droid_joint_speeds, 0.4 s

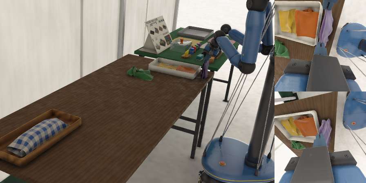R joints -9 -23 138 4 -94 101, 348 -156 951, 34 13 -93, -94 2 -34, 2. L joints -43 -10 127 0 -91 -52, 350 -32 950, 32 -29 -90, -94 3 -34, 2. Torso joints 743. Base. Camera -20 2225 1632, 33 -86 -40, -92 -39 7

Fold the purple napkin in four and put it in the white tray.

[0.15, 0.25, -0.19, 0.07, -0.17, -0.12, 1.00, 0.13, 0.21, -0.21, 0.10, -0.07, -0.09, 1.00, 0.000, 0.000, 0.000, 0.000]
